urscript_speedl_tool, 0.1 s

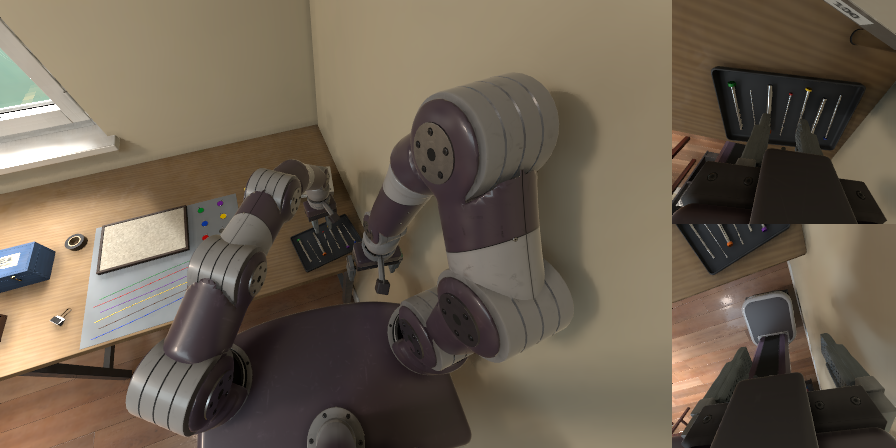R 88 648 256, 0 100 0, 98 0 20, 94. L -47 813 482, 4 99 -13, 92 1 38, 36. Camera 890, 0 86 52, 100 0 0

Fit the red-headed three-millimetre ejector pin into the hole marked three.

speedl(in_tool([0.000, 0.000, 0.000, 0.00, 0.00, 0.00]), a=5) # right
rq_move(0) # right
speedl(in_tool([0.006, 0.008, 0.026, 0.04, -0.04, 0.05]), a=5) # left
rq_move(158) # left
